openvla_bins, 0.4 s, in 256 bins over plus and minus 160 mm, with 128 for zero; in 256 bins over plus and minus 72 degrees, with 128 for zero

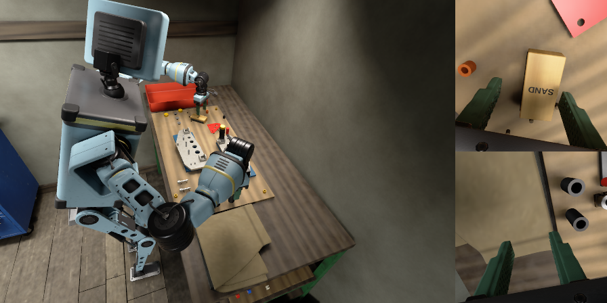R 24 150 885, -8 74 67, -34 -65 68, 41. L -165 -260 1494, -8 74 67, -44 58 -69, 66. Base. Camera 903, 9 -74 -67

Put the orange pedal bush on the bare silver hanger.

128 128 128 128 128 128 96 150 96 168 125 153 150 97 128 128 128
